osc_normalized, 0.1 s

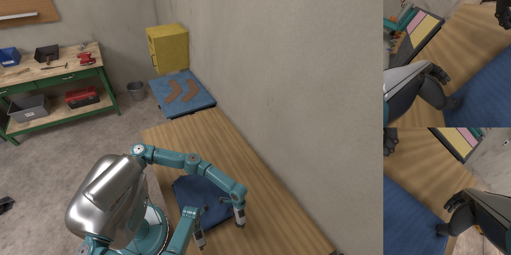R 502 -52 857, -15 21 -96, 55 -79 -26, 44, tips 15 17 124, 21 76 125, 4 77 125. L 679 73 859, -15 21 -97, -56 79 26, 48, tips 15 -14 124, 21 -77 125, 4 -76 125. Base. Camera 527 -250 1924, -15 65 -75, 98 20 -2

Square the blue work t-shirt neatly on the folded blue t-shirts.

[0.003, -0.013, -0.004, -0.019, -0.013, -0.001, 0.06, 0.000, 0.000, 0.000, 0.000, 0.000, 0.000, 0.000, 0.000, 0.000, 0.005, -0.009, 0.000, -0.017, -0.011, -0.001, 0.07, 0.000, 0.000, 0.000, 0.000, 0.000, 0.000, 0.000, 0.000, 0.000, 0.000, 0.000, 0.000]
